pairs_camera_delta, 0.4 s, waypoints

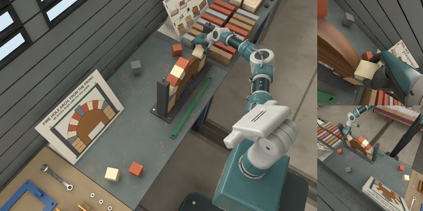R 239 -323 1563, 9 39 92, -83 -49 29, 50, tips 15 14 124, 23 78 125, 6 79 125, -10 43 56, -22 41 51. Base. Camera 1369, 1 -51 -86

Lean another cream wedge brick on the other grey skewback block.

position x=-1 y=-2 z=-2 rotation rx=+0.1 ry=+0.0 rz=+0.0 grip=-15 thumb thumb_x=+3 thumb_y=+40 thumb_z=-12 index index_x=-2 index_y=-20 index_z=-4 middle middle_x=-1 middle_y=-20 middle_z=-6 ring ring_x=+0 ring_y=-1 ring_z=+1 little little_x=+1 little_y=-1 little_z=+1 | base forward=+0 left=+0 turn_left=+0.0
